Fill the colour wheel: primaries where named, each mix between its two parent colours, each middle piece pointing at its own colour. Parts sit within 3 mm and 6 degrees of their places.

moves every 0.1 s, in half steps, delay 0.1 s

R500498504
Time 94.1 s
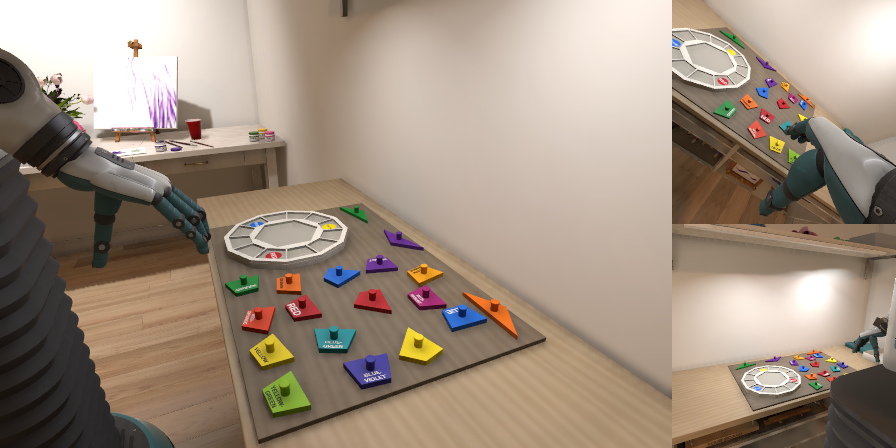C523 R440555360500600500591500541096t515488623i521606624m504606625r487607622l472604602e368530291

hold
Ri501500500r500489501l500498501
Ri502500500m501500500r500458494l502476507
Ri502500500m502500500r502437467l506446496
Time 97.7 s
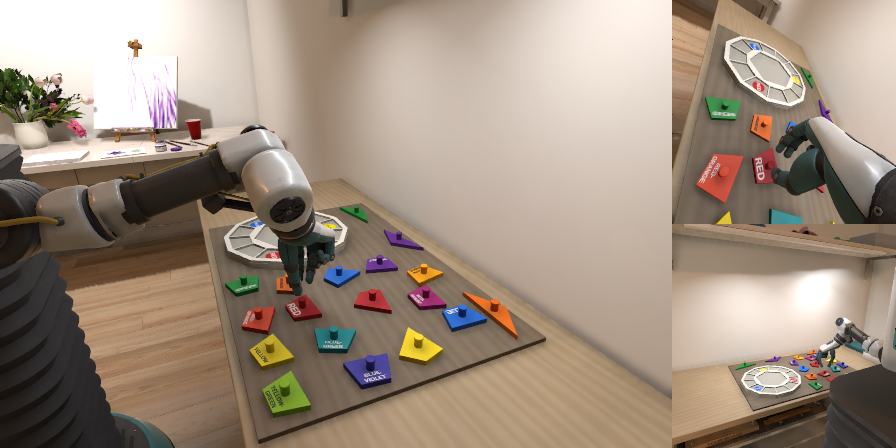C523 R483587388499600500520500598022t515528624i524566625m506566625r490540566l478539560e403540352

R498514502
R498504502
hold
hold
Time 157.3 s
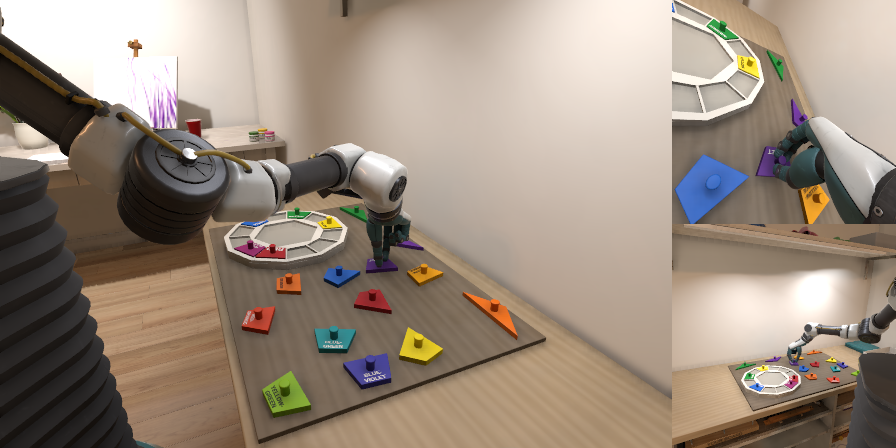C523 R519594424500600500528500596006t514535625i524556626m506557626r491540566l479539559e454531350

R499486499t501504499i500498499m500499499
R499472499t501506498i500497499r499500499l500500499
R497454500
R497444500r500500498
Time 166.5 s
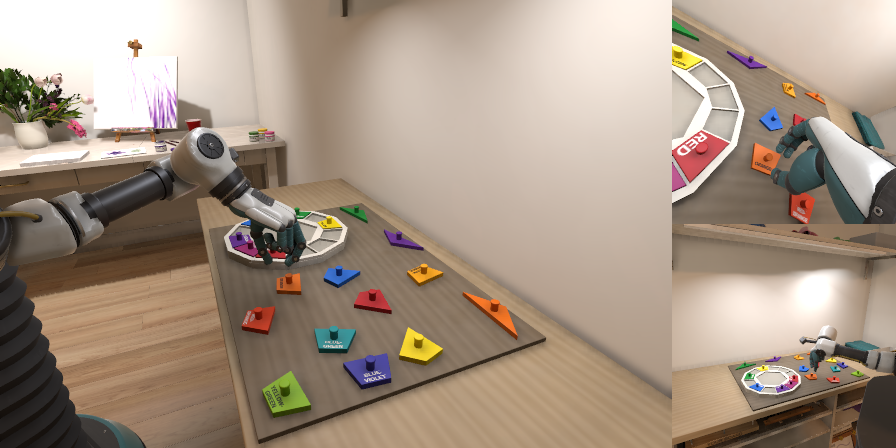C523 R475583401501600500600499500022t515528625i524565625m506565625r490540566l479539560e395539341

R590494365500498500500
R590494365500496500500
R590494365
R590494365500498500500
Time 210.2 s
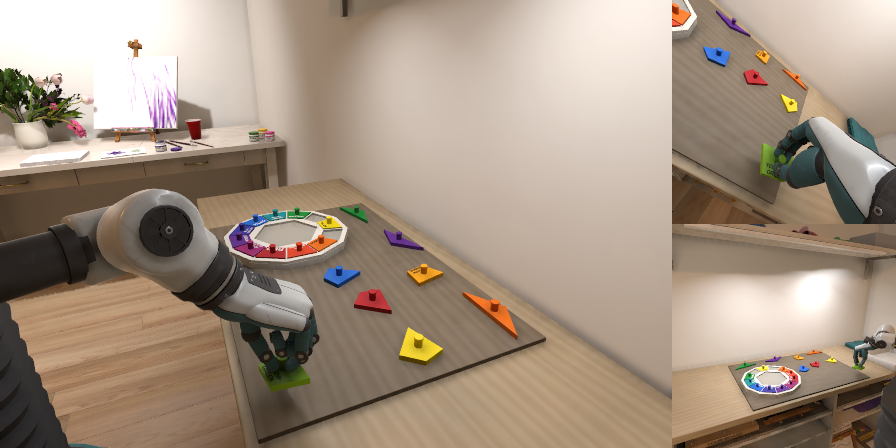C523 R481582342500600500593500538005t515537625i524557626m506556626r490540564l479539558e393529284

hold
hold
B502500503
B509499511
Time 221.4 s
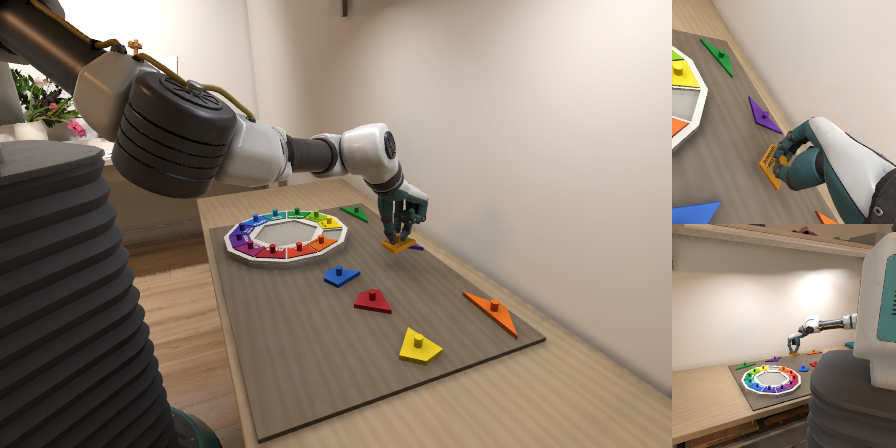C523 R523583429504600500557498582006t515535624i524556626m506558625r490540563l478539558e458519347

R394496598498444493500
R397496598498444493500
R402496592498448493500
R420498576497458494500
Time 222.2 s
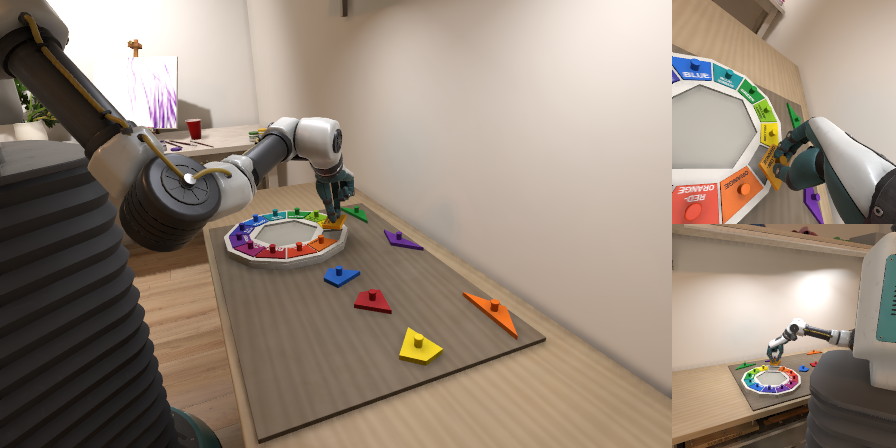C523 R495584456511599501508498600006t515535624i524556626m506558625r490540563l478539558e446541364

R497516500
R499512499
R497510500
R497504500
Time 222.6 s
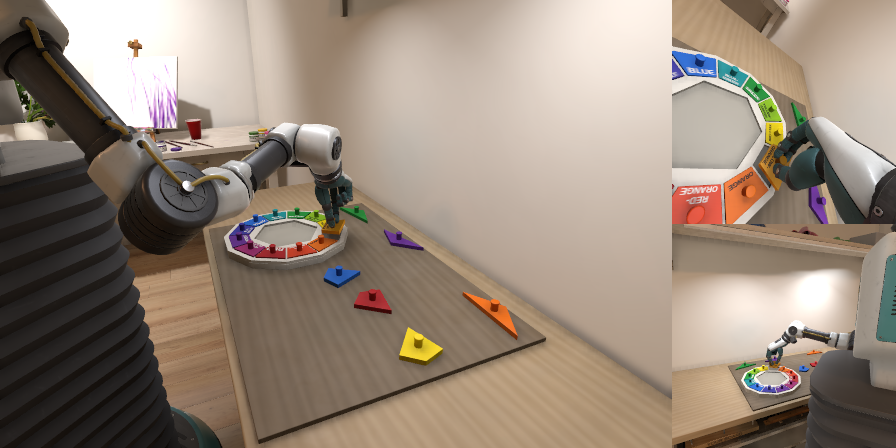C523 R495587456511599501508498600006t515535624i524556626m506558625r490540563l478539558e444543365

hold
R500498500
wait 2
R497496500
hold
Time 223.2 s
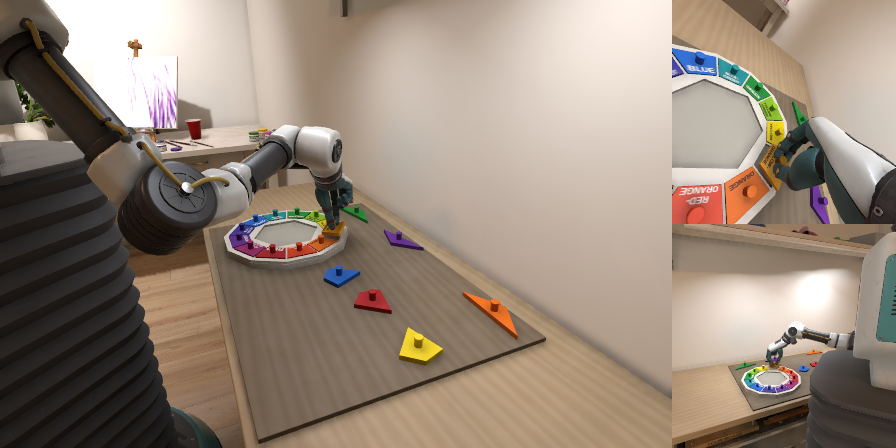C523 R495587456511599501508498600006t515535624i524556626m506558625r490540563l478539558e444543366

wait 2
R499498501500490503500
R497500503500482506500
R497504503499484504500
R497508503
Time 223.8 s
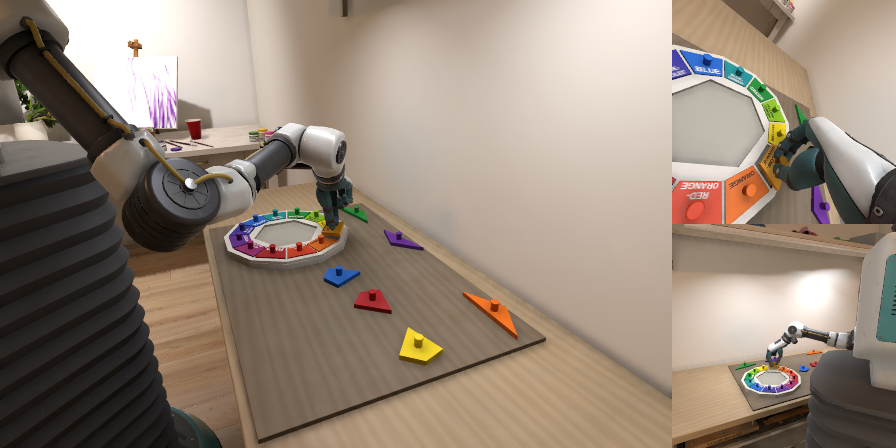C523 R495588456509600502500498600006t515535624i524556626m506558625r490540563l478539558e446542367

R497510500500498500500
R497506500
R492502500
R489502501500500503500
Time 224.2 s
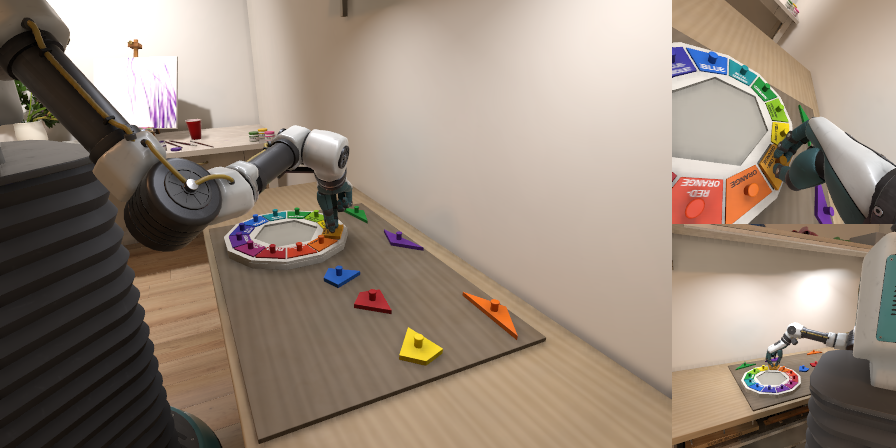C523 R494590456509600502499498600006t515535624i524556626m506558625r490540563l478539558e445543367

R494504500502500513500
R503506500504500522500
R506504500504500520500
hold
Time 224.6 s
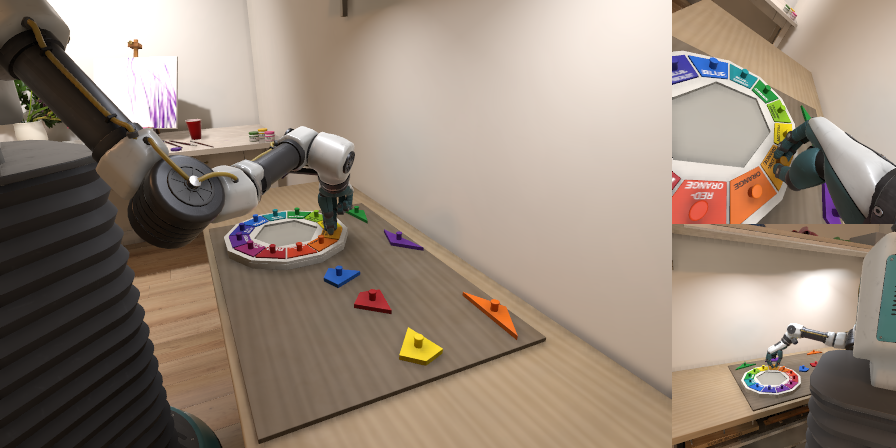C523 R494591456498600503499497600006t515535624i523555625m506558625r490540563l478539558e447541368

hold
hold
R497496500t500501500
Rt501500500m500499500
R497494500t500498500i500502500m500502500
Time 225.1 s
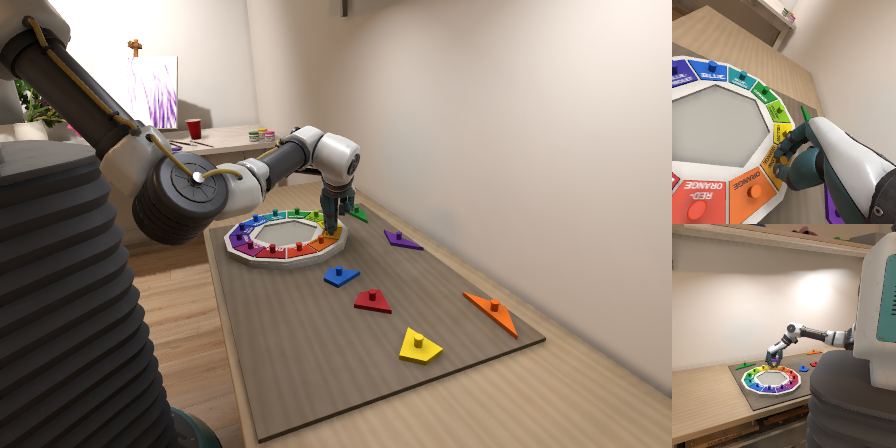C523 R494591456498600504499496600006t515535624i523555625m506558625r490540563l478539558e448541368

R499492499t500495500i500505500m500505500
R499488499t500492500i500510500m500508500r500500501
R499482499t500495500m500506500r500500502l500500501
R497474500
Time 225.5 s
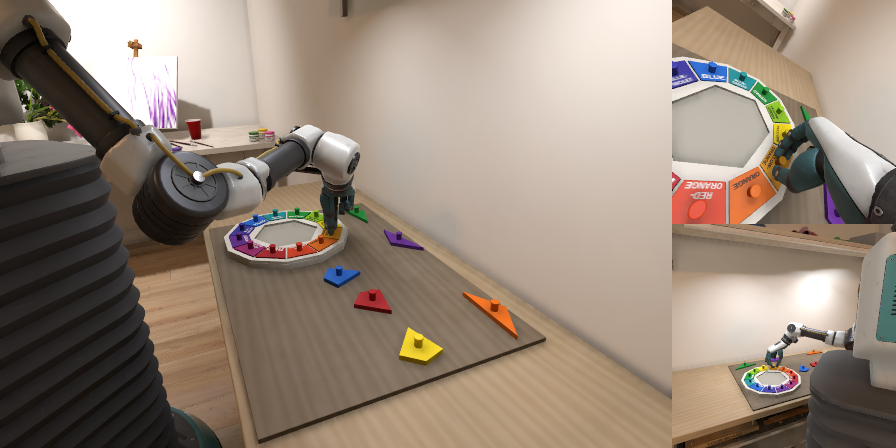C523 R494590456498600504499496600019t515529624i523562625m506564625r490540564l478539558e448540368

R500468500l501500502
R508468500r500500501
R524470498499504499500
R559480495499508499500
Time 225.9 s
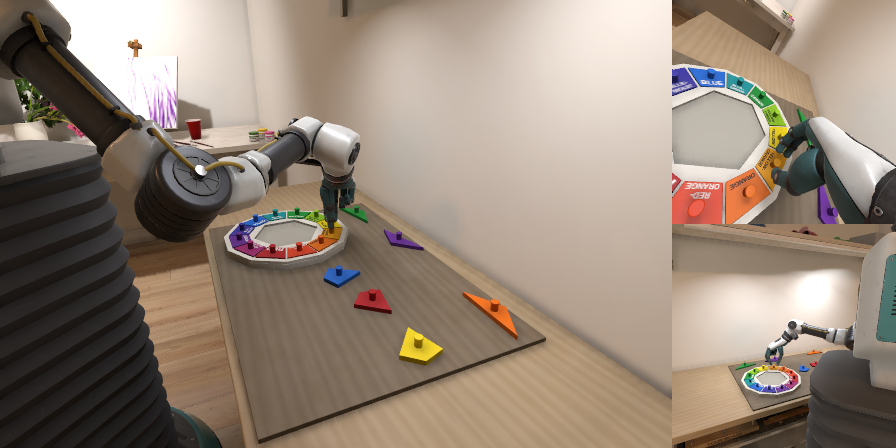C523 R495585456498600504499496600022t515528624i523565625m506566625r490540566l479539560e451538367

R596490490496512499500
R627496486496514499500
R635496485497514497500
R624496486498514496500
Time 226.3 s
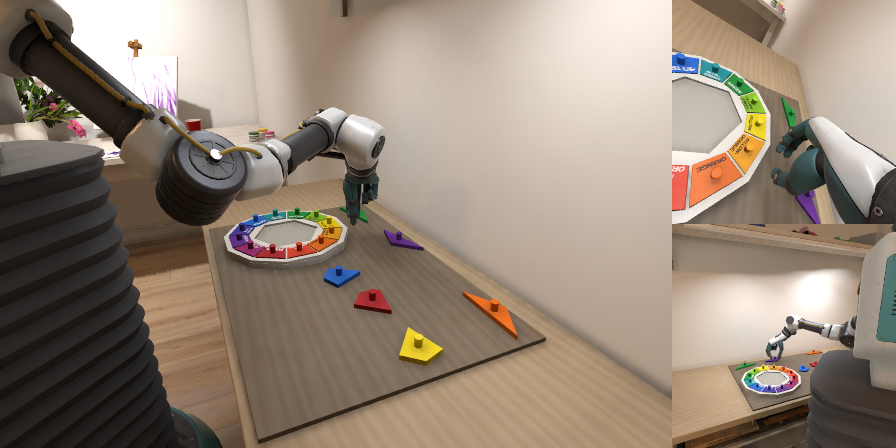C523 R514584454498600501507499600022t515528624i523565625m506566625r490540566l479539560e457533377

R601496487497512497500
R565502491497508497500
R534510496
R510522498
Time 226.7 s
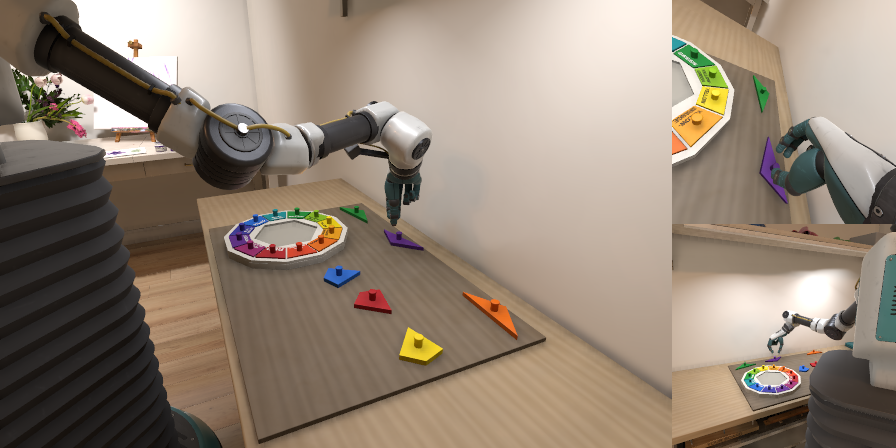C523 R532584452499600500514500599022t515528624i523565625m506566625r490540566l479539560e461527390

R501524499
R497520500
R497508500
hold
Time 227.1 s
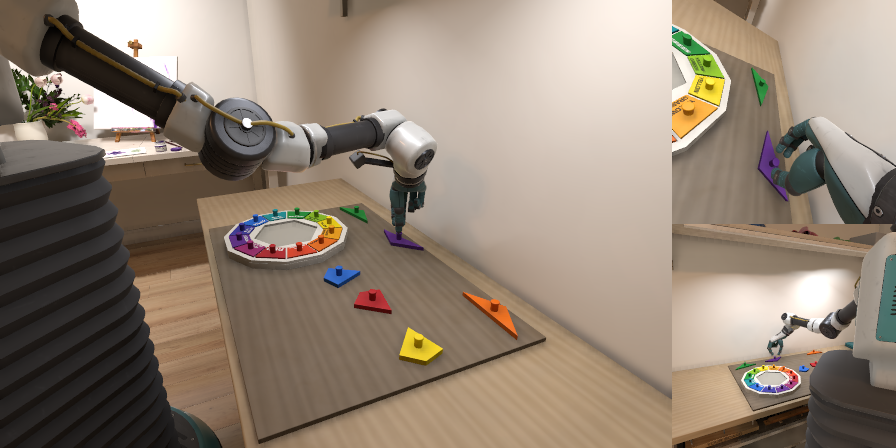C523 R533589452500600500514500599022t515528624i523565625m506566625r490540566l479539560e461527393

R496496499
hold
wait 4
R496494496
hold
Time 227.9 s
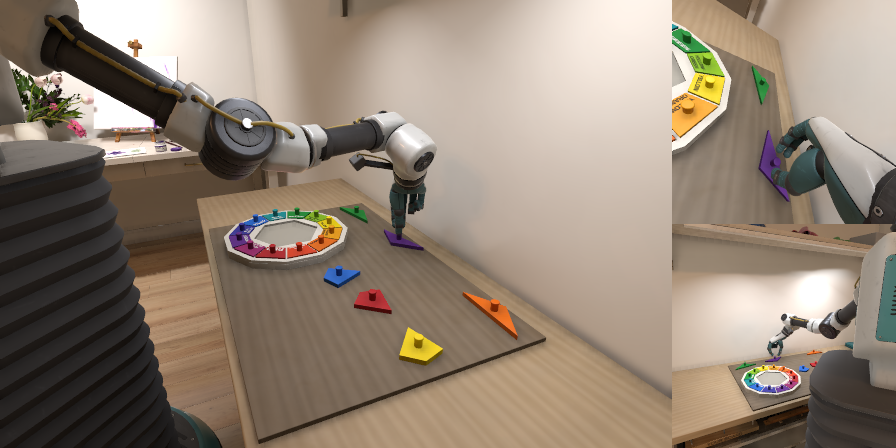C523 R533589452500600500514500599022t515528624i523565625m506566625r490540566l479539560e461527393

hold
hold
R499508501
R500518503
R499524504500502500500
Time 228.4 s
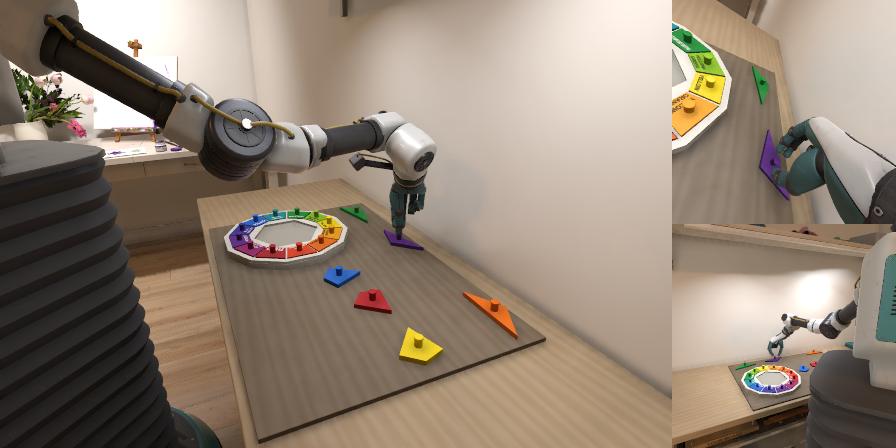C523 R533590451500600500514500599022t515528624i523565625m506566625r490540566l479539560e461527395

R496518502t500505500i500495500m500495500
R496512499
Ri500494500m500495500
Rt500504500i500494500m500494500
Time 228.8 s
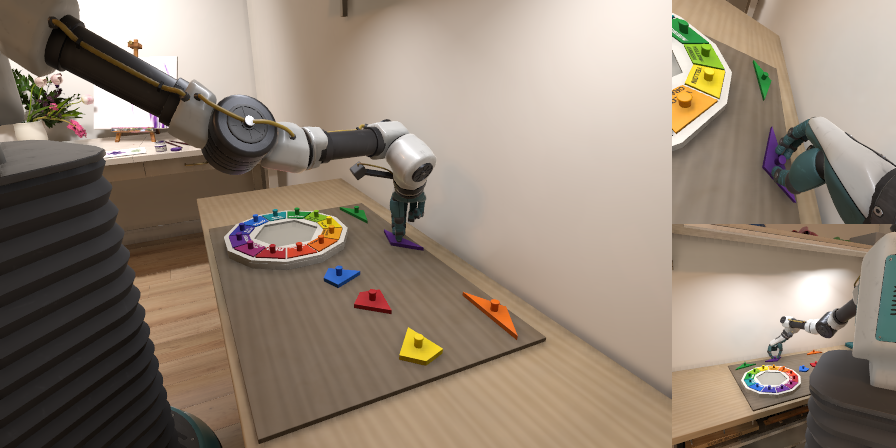C523 R533594452500600500515500599014t515532624i524561626m506562625r490540566l479539560e461526397

R496496499t500504500i500494500m500495500
Rt500504500i500494500m500494500
R496494499t500502500i500494500m500494500
R496484499t500501499i500498499m500499499
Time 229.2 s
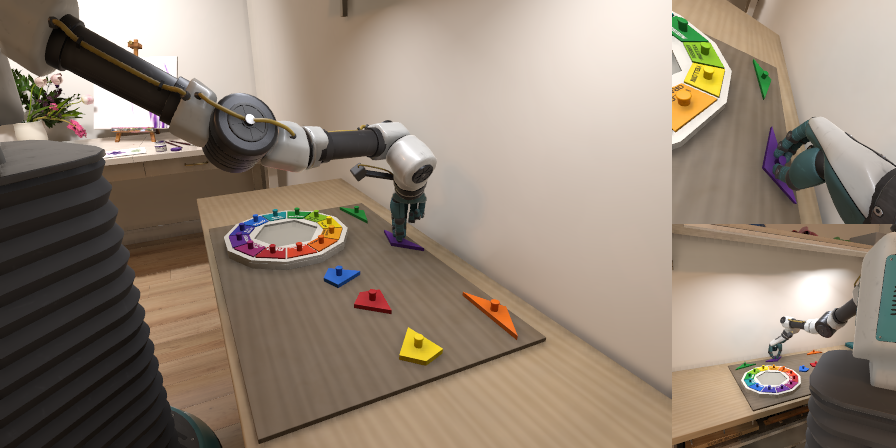C523 R534594452500600500515500599006t515535625i524555626m506556626r490540566l479539560e461526398

R494472497t500503499i499498499m500499499r500500499l500500499
R486452498r500500498
R472442498501502499500l500500498
R449448499501504499500
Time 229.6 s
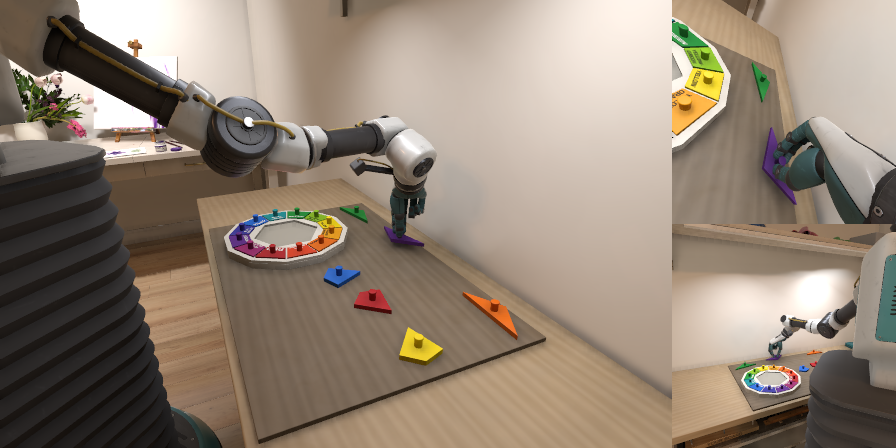C523 R533589452500600500515500599006t515535624i524555626m507556626r490540565l479539559e460529390

R429462500501506499500
R411474503500508500500
R390484505501510501500
R369490507501512501500
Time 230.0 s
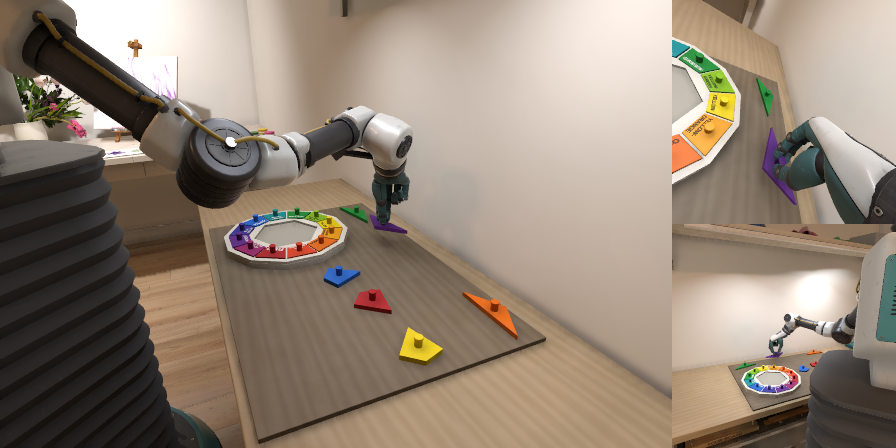C523 R519583452501600500519500598006t515535624i524555626m507556626r490540564l479539558e456534373

R352496508503512500500
R348496510503512500500
R343498508503514500500
R349498508501514501500
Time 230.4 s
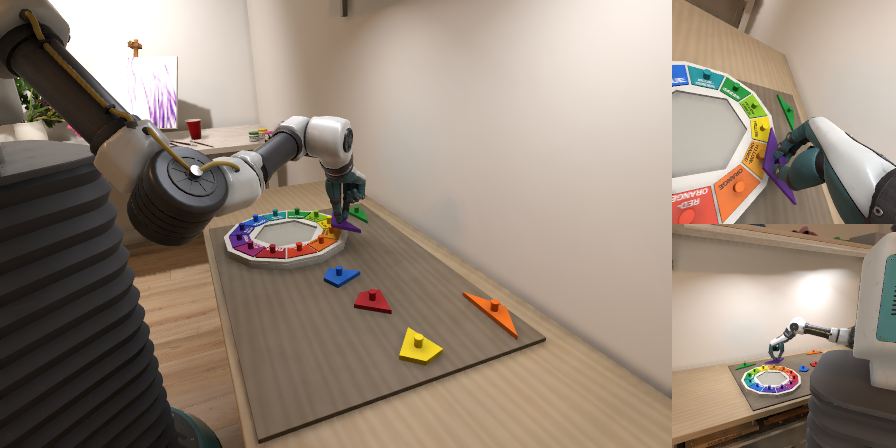C523 R493583454502600501527498596006t515535624i524555626m507556626r490540564l479539558e444542360

R350498509501514501500
R359496509501512501500
R383496507501510501500
R410498504500508500500
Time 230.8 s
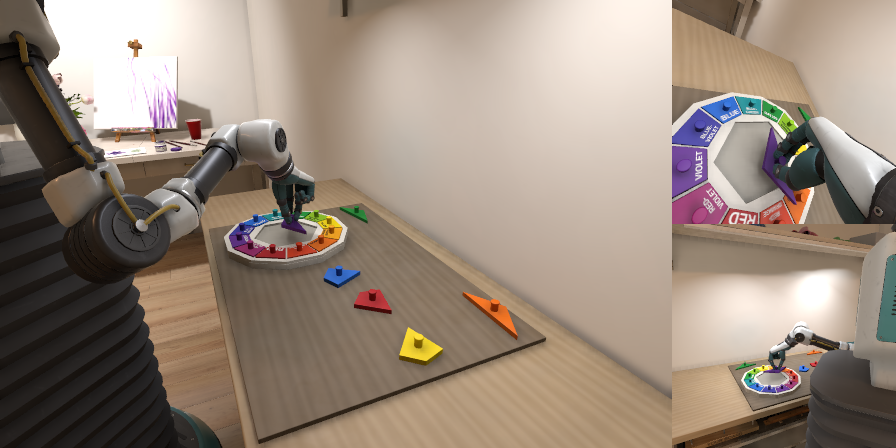C523 R465583455502600503535497594006t515535624i524555626m507556626r490540564l479539558e419556363

R442506504
R468514503
R487520502
R496520502
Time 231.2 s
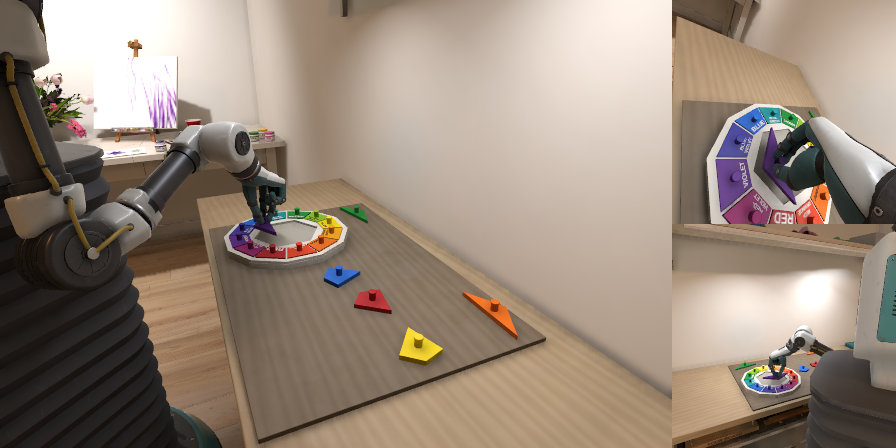C523 R455584455502600503538497593006t515535624i524555626m507556626r490540564l479539558e406559367

R499516501
R499512501
R499506501
hold
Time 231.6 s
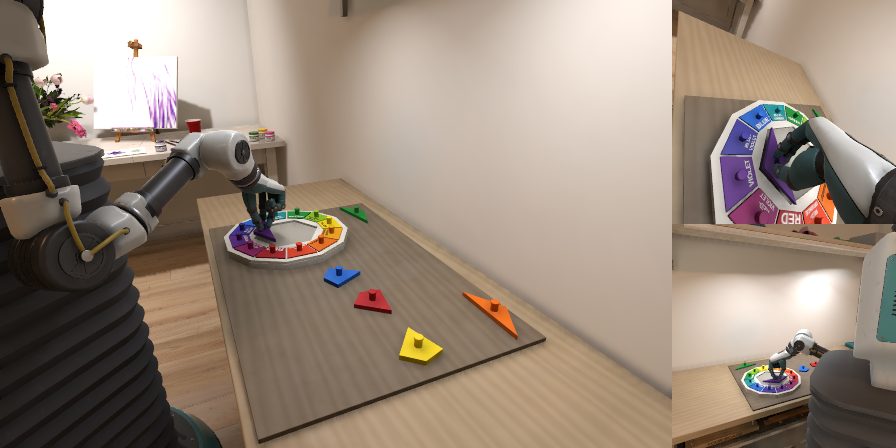C523 R455588455502600503538497593006t515535624i524555626m507556626r490540564l479539558e405559366

hold
hold
hold
hold
R499498501
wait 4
R500500503
hold
hold
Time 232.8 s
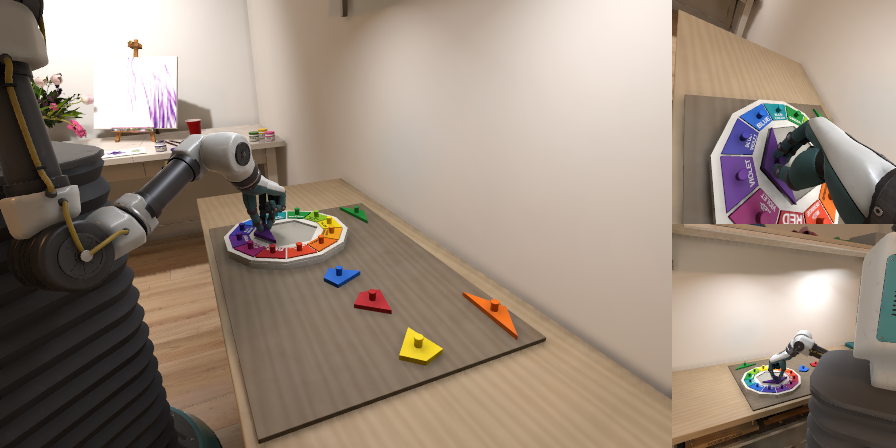C523 R455588456502600503538497593006t515535624i524555626m507556626r490540564l479539558e405559367

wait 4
R499502501499500501500
R500506503
R500510503499500501500
R499510501
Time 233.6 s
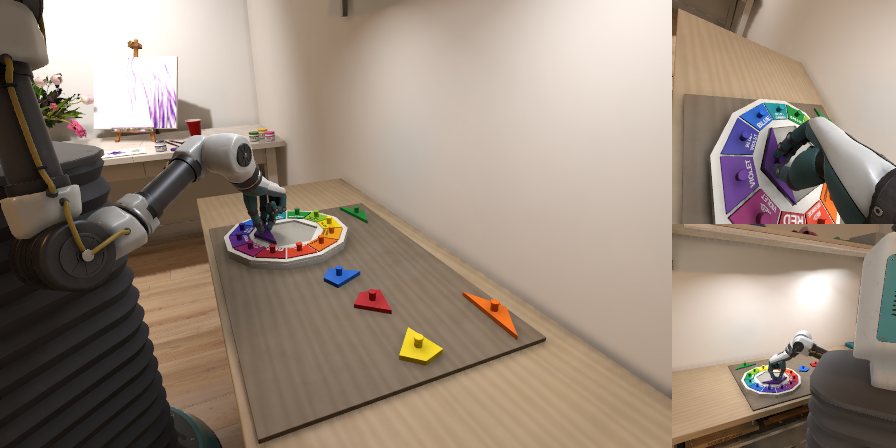C523 R456589456501600502538498593006t515535624i524555626m507556626r490540564l479539558e405559367

R494506500
R493502499
R494500500
R497500500
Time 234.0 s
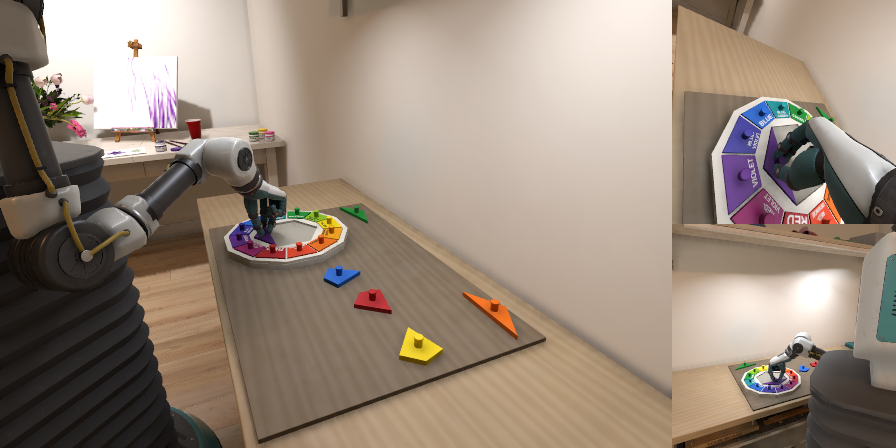C523 R455591456501600502538498593005t515535624i524555626m507556626r490540564l479539558e404560367

hold
R497500500
hold
hold
hold
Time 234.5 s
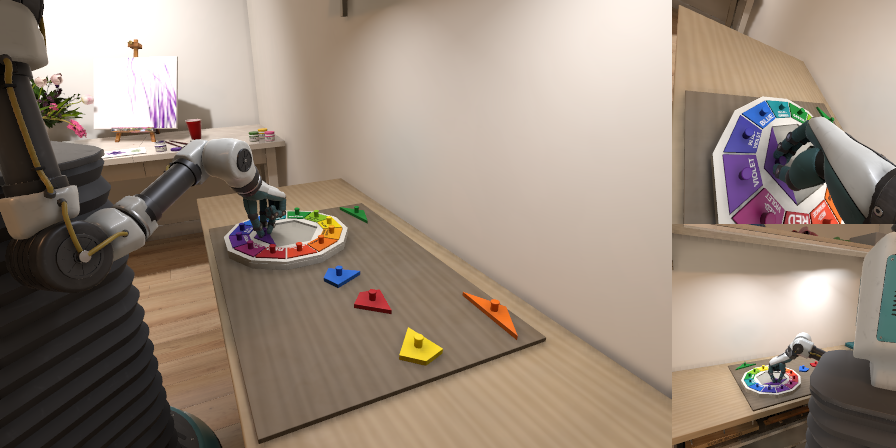C523 R455591456501600502538498593005t515535624i524555626m507556626r490540564l479539558e404559367

Rt501502499i500499499r500500499
R497496500t500501500i500499500m500499500r500500499
Rt500499500i500501500m500501500r500500501
R499492501t500497500i500503500m500503500r500500501
R499488501t500494500i500505500m500505500
R499482501t500493500i500511499m500510499r500500501l500500501
R499474501t500496500i500509499m500508499
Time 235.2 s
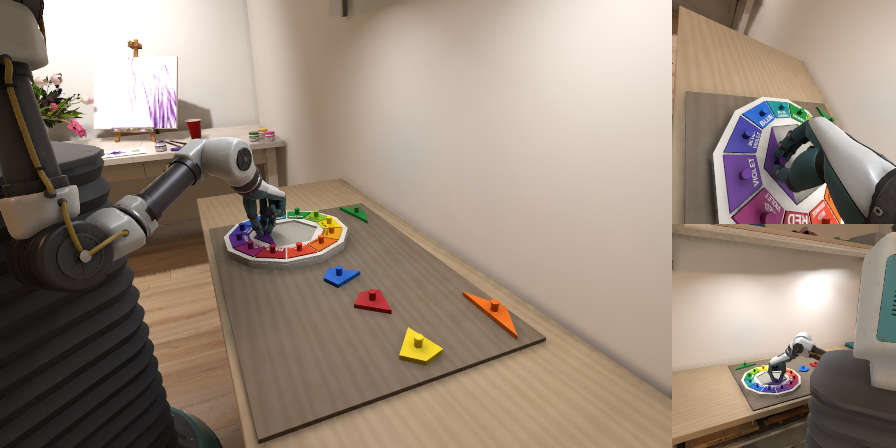C523 R455590456501600502538498593014t515531624i524559626m507560626r490540564l479539558e405559367

R500468503i500505500m500504500r500500501l500500502
R509466508500502500500r500500501
R522472517499506501500
R551482539499516501500
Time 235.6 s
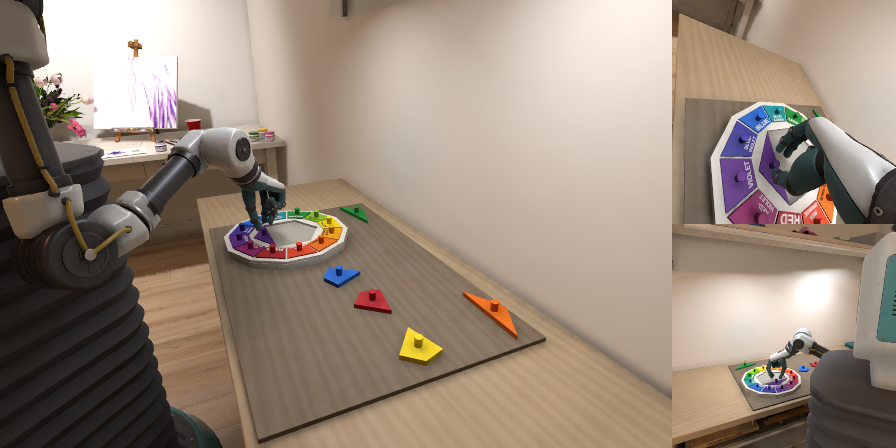C523 R456585456501600502538498592023t515528624i524566626m507566626r490540566l479539560e408559369

R581492563499526501500
R604496579500534500500
R616496587499536499500
R621496589499538499500
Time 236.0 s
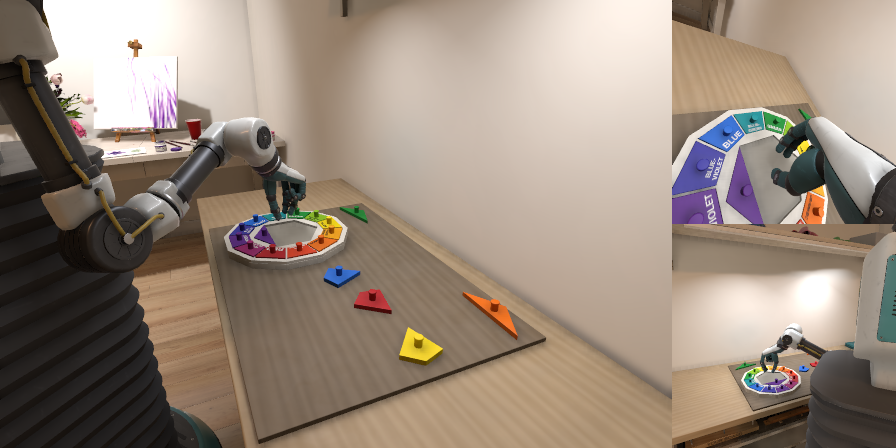C523 R471584467500600501553499585023t515528624i524566626m507566626r490540566l479539560e418558386

R620496591499538499500
R616496587499538499500
R613496587499536499500
R600496575500532497500
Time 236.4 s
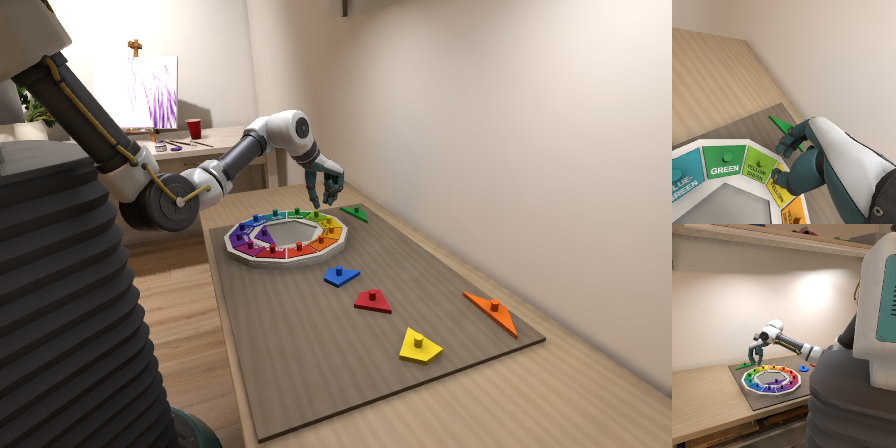C523 R494583484499600500572500569023t515528624i524566626m507566626r490540566l479539560e428549410

R586496566500528497500
R557502544500520497500
R531510526501512499500
R510522509
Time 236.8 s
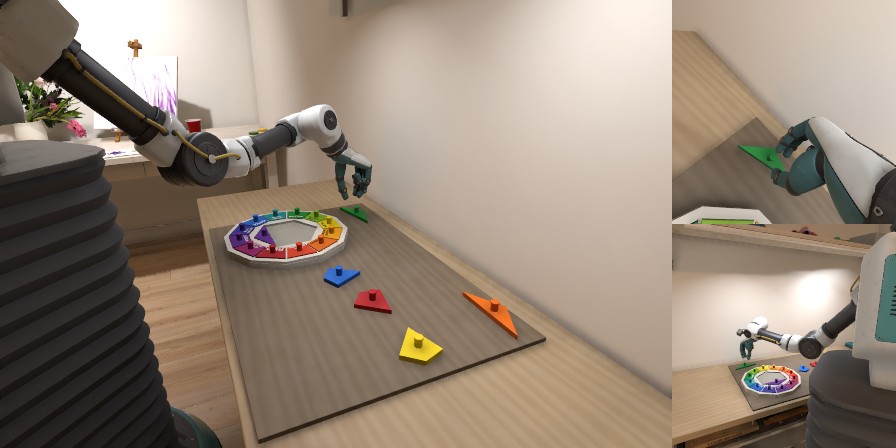C523 R510584495499600500582501557023t515528624i524566626m507566626r490540566l479539560e434539424

R501526501
R497520500
R496512499
R497502500
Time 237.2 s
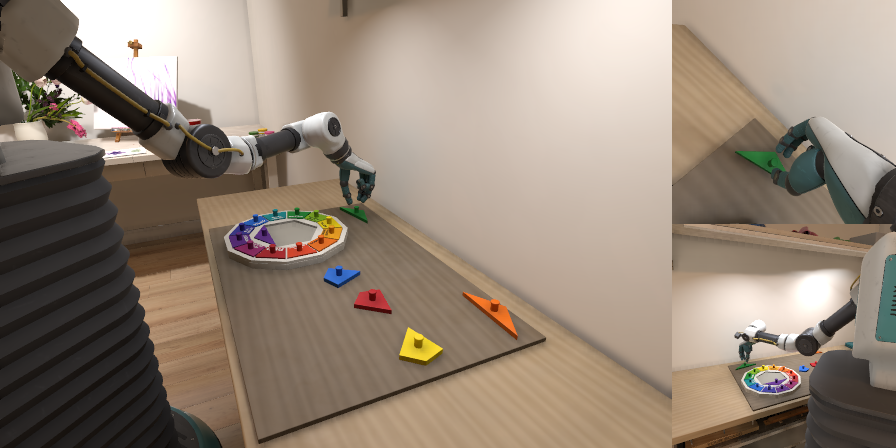C523 R510589496500600500583500556023t515528624i524566626m507566626r490540566l479539560e434538425

hold
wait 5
R497496497
hold
hold
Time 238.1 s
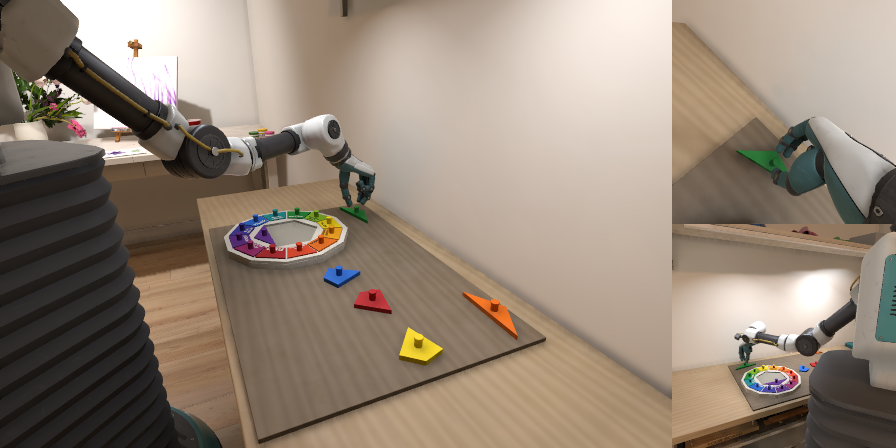C523 R510589496500600500583500556023t515528624i524566626m507566626r490540566l479539560e434538424

R497494497
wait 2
R500508500
R503520503
R501526501
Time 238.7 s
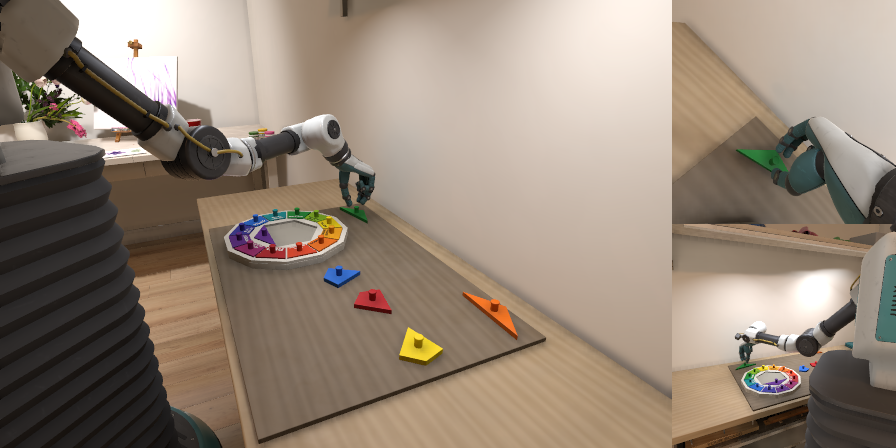C523 R511590496500600500583500556023t515528624i524566626m507566626r490540566l479539560e434538425

R499520501t500505500i500493500m500494500
R499512499
Rt500505500i500493499m500494499
R499498499t500504500i500493499m500494499
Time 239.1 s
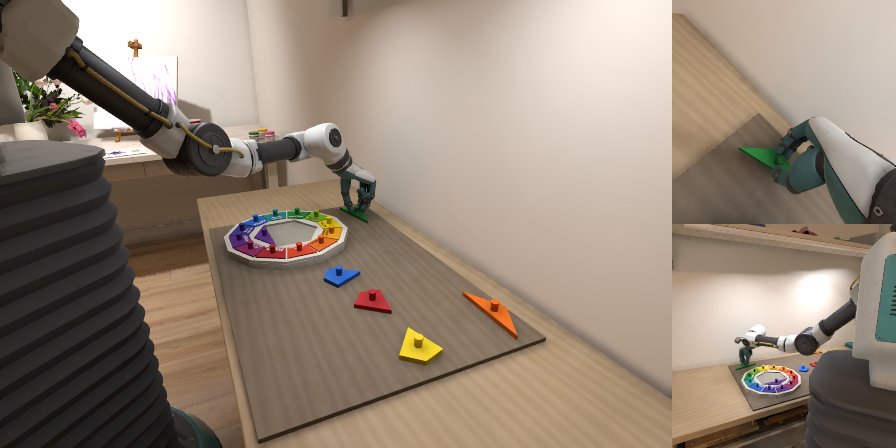C523 R511594496500600500583500556013t515532624i524560626m507561626r490540566l479539560e434537426

Rt500504500i500494500m500494500
Rt500504500i500495500
R497494500t500499500i499500500m500495500
R496484499t500503499i499498499m500499499l500500499
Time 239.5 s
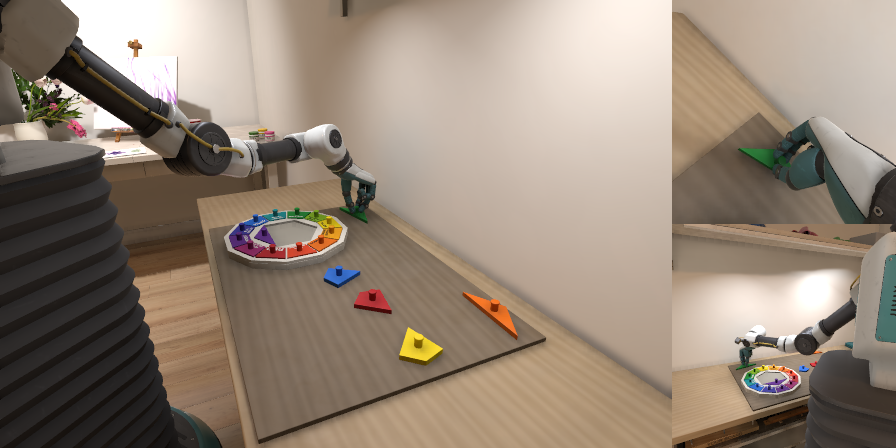C523 R511594496500600500583500556006t515534625i524555626m507555626r490540566l479539560e434537426

R494470497r500500499
R488452492499494499500r500500498l501500498
R477444487500486500500
R452450472500474500500
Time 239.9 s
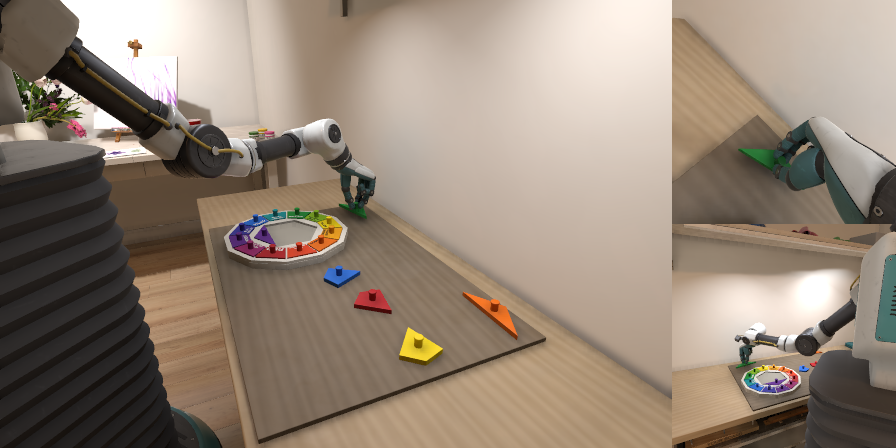C523 R510589495500600500582500557006t515534625i524555626m507555625r490540565l479539558e434540423

R429460459503460500500
R407474448501448499500
R390484437503436500500
R380494433503432500500
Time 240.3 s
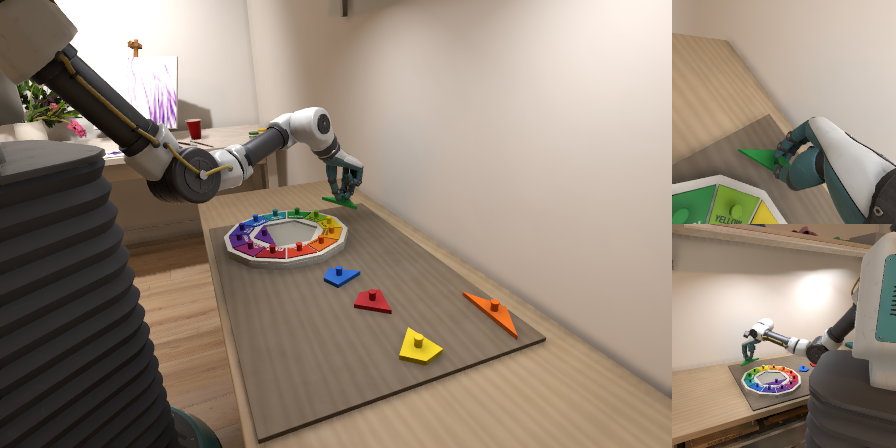C523 R497582488501600501564498577006t515534625i524555626m507555625r490540564l479539558e429550406

R379498430503430500500
R391498438501436499500
R413498450500448500500
R436502466500464500500
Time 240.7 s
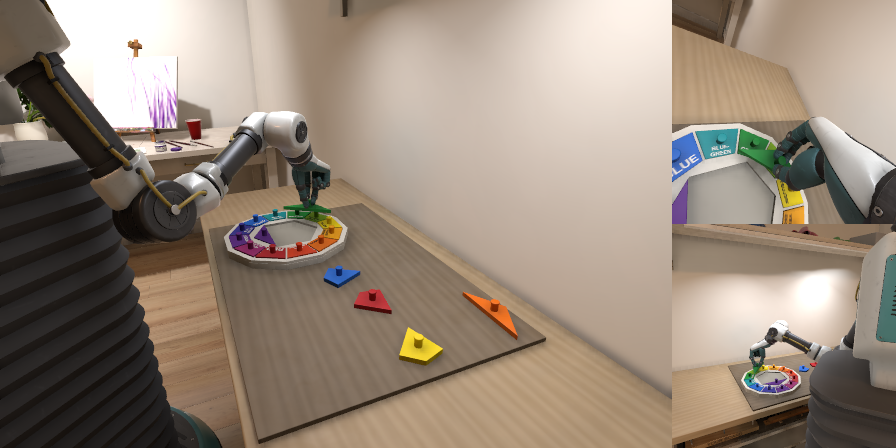C523 R476582476502600503527497596006t515534625i524555626m507555625r490540564l479539558e425556387

R464510483501480501500
R483518492500490503500
R494520497
R499518499
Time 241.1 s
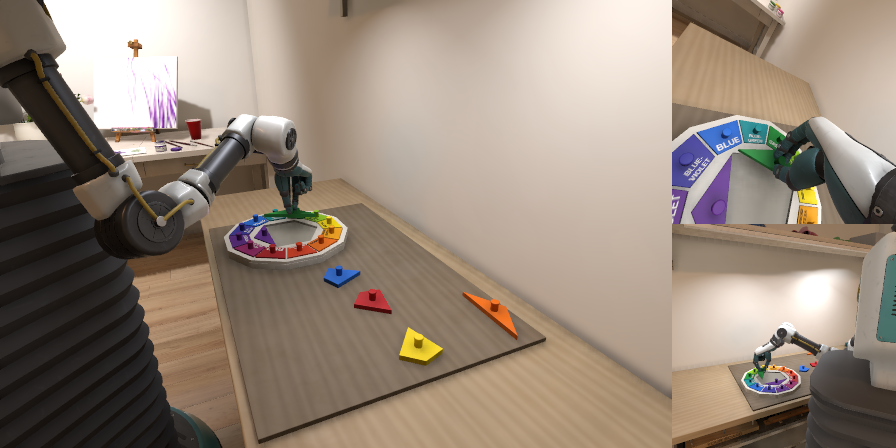C523 R469585472501600503513497599006t515534625i524555626m507555625r490540564l479539558e424556383

R499514501
R497508500
R497502500
hold
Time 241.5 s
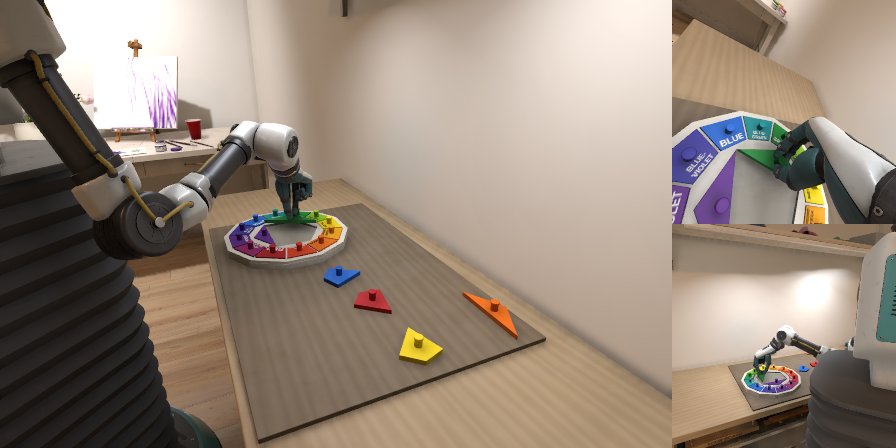C523 R469588472500600503513497599006t515534625i524555626m507555625r490540564l479539558e424556383

R499498501
hold
hold
hold
hold
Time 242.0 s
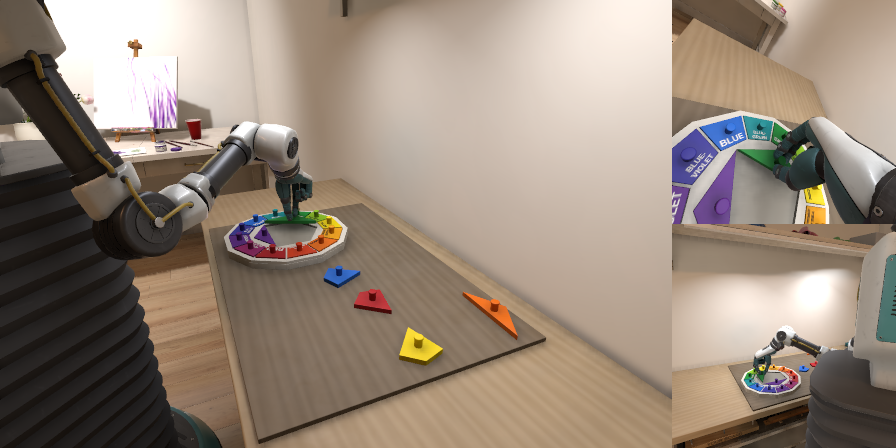C523 R469588472500600503513497599006t515534625i524555626m507555625r490540564l479539558e424556383

hold
R499502501500504500500
R500508503501506501500
R500512503
R500510500500502500500
R499506501
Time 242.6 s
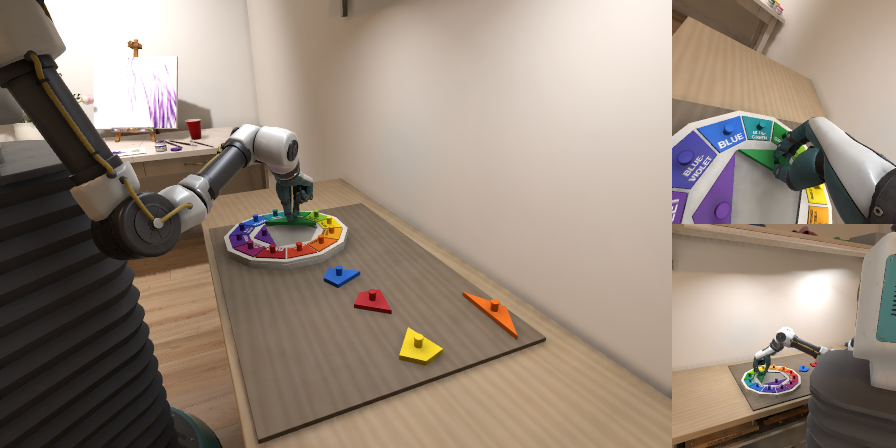C523 R469590473499600504516496599006t515534625i524555626m507555625r490540564l479539558e423557383

R499502504
R499500504
R499500504
R499500501
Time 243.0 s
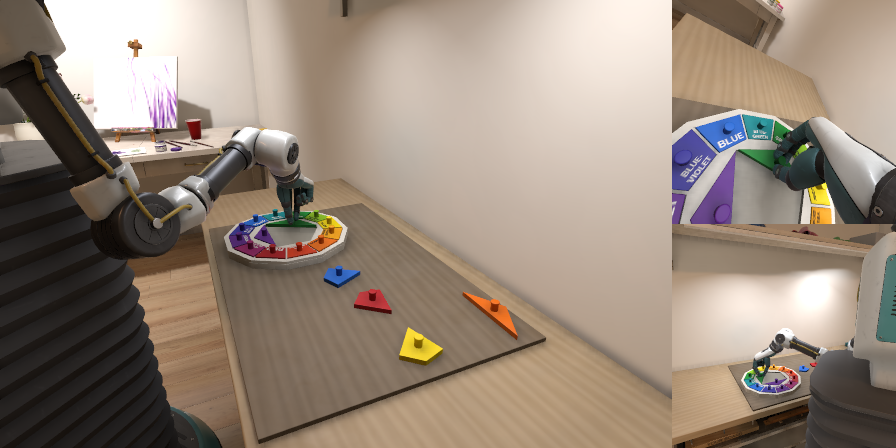C523 R470591473500600503516497599006t515534625i524555626m507555625r490540564l479539558e422557384

hold
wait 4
R499498501
hold
hold
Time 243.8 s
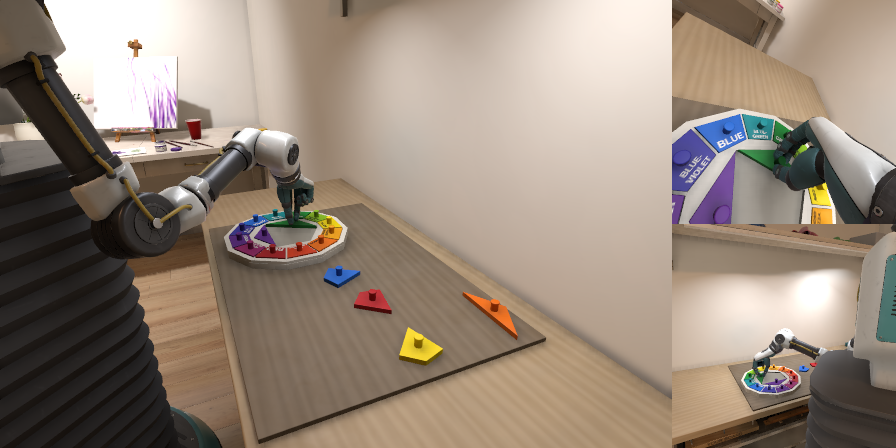C523 R470591474500600503516497599006t515534625i524555626m507555625r490540564l479539558e422557384

hold
Rt501502500i500499500
R499496501t500499500i500499500
R499494501t500498500i500502500m500502500
R499492501t500496500i500505500m500505500
R499488499t500492499i501514500m500510500r500500501
R499482499t500494500i500510500l500500501
